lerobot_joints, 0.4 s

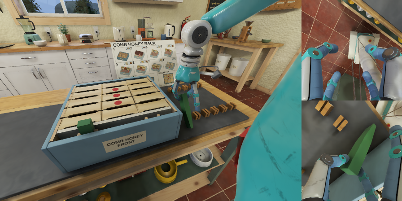R joints 43 91 -73 124 76 -60 -17, 307 -421 118, -1 0 -100, 45 89 0, 18, tips 0 -15 123, 84 0 117, 0 16 123, -86 0 117. L joints 74 63 -78 125 -95 79 38, 359 218 212, -1 -1 -100, 77 -63 -1, 68, tips 0 41 123, 41 0 123, 0 -41 123, -41 0 123. Torso joints 526. Base. Head -46 34. Camera 138 -63 358, 58 -59 -56, -72 -70 0
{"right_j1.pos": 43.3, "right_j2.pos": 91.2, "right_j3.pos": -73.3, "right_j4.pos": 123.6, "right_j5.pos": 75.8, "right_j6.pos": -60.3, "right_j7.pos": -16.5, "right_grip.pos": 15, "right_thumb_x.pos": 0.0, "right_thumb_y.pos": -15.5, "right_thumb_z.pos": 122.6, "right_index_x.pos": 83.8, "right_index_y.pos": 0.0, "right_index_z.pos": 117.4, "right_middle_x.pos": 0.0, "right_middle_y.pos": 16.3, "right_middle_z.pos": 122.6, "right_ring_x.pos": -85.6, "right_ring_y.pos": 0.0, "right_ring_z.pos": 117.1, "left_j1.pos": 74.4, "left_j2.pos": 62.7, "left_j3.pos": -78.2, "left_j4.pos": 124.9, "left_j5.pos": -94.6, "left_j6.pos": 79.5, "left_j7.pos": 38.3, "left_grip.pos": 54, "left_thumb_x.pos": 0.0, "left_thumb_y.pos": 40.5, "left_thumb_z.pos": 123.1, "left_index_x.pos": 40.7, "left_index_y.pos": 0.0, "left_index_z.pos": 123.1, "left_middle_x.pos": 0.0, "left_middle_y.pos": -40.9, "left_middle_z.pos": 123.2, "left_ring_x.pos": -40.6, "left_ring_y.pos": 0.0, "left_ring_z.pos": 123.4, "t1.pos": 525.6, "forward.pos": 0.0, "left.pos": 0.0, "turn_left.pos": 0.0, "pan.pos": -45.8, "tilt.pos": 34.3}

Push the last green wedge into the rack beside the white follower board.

{"right_j1.pos": 44.9, "right_j2.pos": 97.7, "right_j3.pos": -71.0, "right_j4.pos": 133.0, "right_j5.pos": 78.4, "right_j6.pos": -62.6, "right_j7.pos": -13.2, "right_grip.pos": 3, "right_thumb_x.pos": 0.0, "right_thumb_y.pos": -11.5, "right_thumb_z.pos": 120.9, "right_index_x.pos": 83.4, "right_index_y.pos": 0.0, "right_index_z.pos": 117.7, "right_middle_x.pos": 0.0, "right_middle_y.pos": 11.1, "right_middle_z.pos": 120.3, "right_ring_x.pos": -88.6, "right_ring_y.pos": 0.0, "right_ring_z.pos": 114.4, "left_j1.pos": 74.4, "left_j2.pos": 62.7, "left_j3.pos": -78.2, "left_j4.pos": 124.9, "left_j5.pos": -94.6, "left_j6.pos": 79.5, "left_j7.pos": 38.3, "left_grip.pos": 54, "left_thumb_x.pos": 0.0, "left_thumb_y.pos": 40.8, "left_thumb_z.pos": 123.1, "left_index_x.pos": 41.0, "left_index_y.pos": 0.0, "left_index_z.pos": 123.1, "left_middle_x.pos": 0.0, "left_middle_y.pos": -40.7, "left_middle_z.pos": 123.2, "left_ring_x.pos": -41.0, "left_ring_y.pos": 0.0, "left_ring_z.pos": 123.5, "t1.pos": 525.6, "forward.pos": 0.0, "left.pos": 0.0, "turn_left.pos": 0.0, "pan.pos": -45.8, "tilt.pos": 34.3}
